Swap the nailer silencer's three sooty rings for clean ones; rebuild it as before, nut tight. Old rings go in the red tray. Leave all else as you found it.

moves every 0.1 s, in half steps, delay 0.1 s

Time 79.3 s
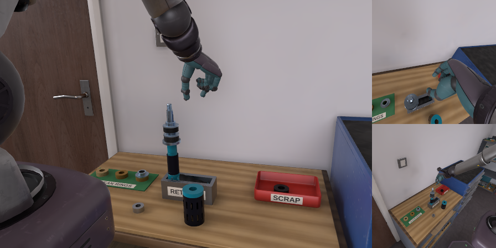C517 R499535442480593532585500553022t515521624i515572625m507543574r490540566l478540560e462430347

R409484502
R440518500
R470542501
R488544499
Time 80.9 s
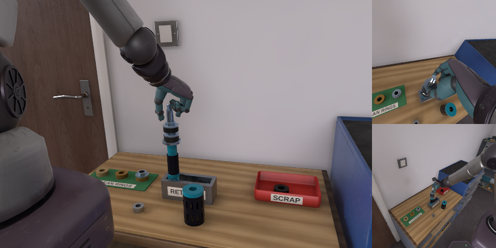C517 R487552442480593532585500552022t515521624i515572625m507543574r490540566l478540560e438438364

hold
hold
Rt500505500i500495500
hold
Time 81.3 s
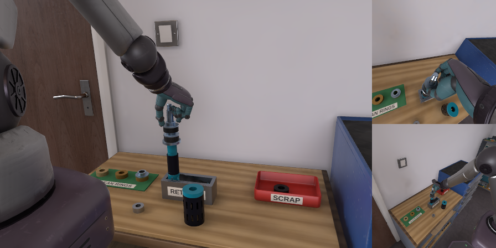C517 R487555442481593532586500551020t515522624i515571625m507543574r490540566l478540560e434442368

Rt500505500i500495500
Rt500504500i500495500
Rt500504500i500495500
Rt500502499i500497499
Rt500506498i501493498m500500499r500500498l501500499
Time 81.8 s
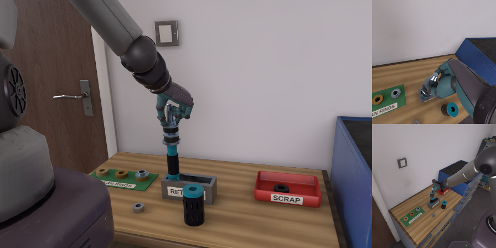C517 R487555442481593532586500551014t515527625i515567626m507543574r490540566l478540560e434442368

Rt501511497i502489497m500500497r500500497l501500497
Rr500500497
Rm500500497r500500497l500500497
Rm500500497r500500497
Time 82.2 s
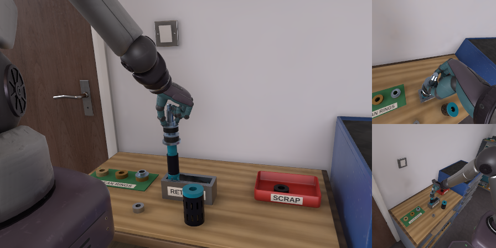C517 R487555442481593532586500551014t515527624i516567626m507544571r490540564l479540557e434442368

Rm500500497r500500497l500500498
Rm500500497r500500497l501501498
hold
Rm500500497r500501497l500501498
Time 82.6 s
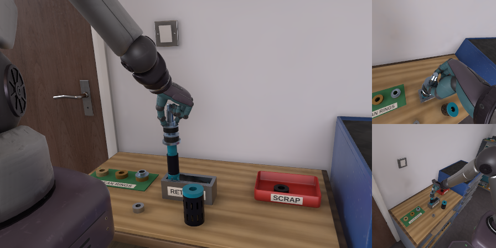C517 R487555442481593532586500551014t515527624i516567626m507544567r490540559l479541554e434442368

hold
Rm500500497l500500498
R505500494
R505502494m500501498r499501499l500501499
hold
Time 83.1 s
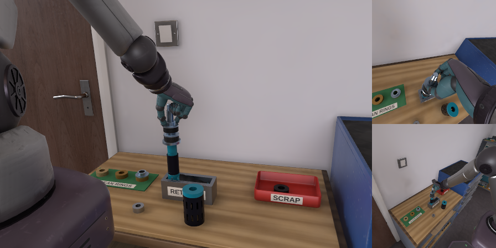C517 R487555442481593532586500551014t515527624i516567626m507544563r490541557l479541552e434442368

hold
Rr500502499
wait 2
R500478496
R500452496
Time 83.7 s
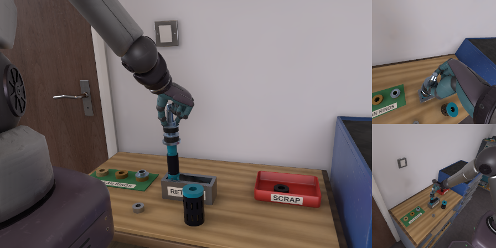C517 R488555442481593532586500552014t516527624i516567626m507545563r490543556l478542551e434441368

R502420498
R500400498
R494398503
R481412512
